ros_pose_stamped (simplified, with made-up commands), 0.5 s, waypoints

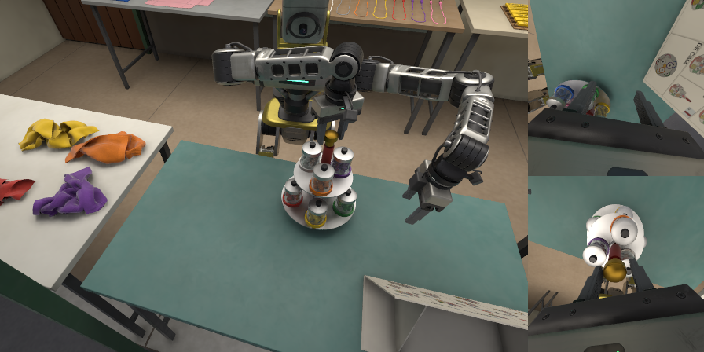R 370 115 313, 0 0 -100, 49 -87 0, 48. L 480 337 201, -1 -17 -99, 100 -3 -1, 68. Base. Camera 967 53 832, -64 -13 -76, -18 98 -2
right_pose: {position: {x: 0.3695, y: 0.1150, z: 0.3135}, orientation: {x: 0.968, y: 0.251, z: -0.002, w: 0.000}}
right_gripper: {position: 0.0476}
left_pose: {position: {x: 0.4797, y: 0.3372, z: 0.2014}, orientation: {x: 0.715, y: 0.694, z: -0.065, w: 0.057}}
left_gripper: {position: 0.0681}
base: {forward: 0.0000, left: 0.0000, turn_left: 0.000}

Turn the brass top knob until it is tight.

right_pose: {position: {x: 0.3690, y: 0.1150, z: 0.3137}, orientation: {x: 0.933, y: 0.361, z: -0.002, w: 0.000}}
right_gripper: {position: 0.0266}
left_pose: {position: {x: 0.4795, y: 0.3368, z: 0.2026}, orientation: {x: 0.715, y: 0.694, z: -0.064, w: 0.057}}
base: {forward: -0.0001, left: 0.0000, turn_left: 0.000}
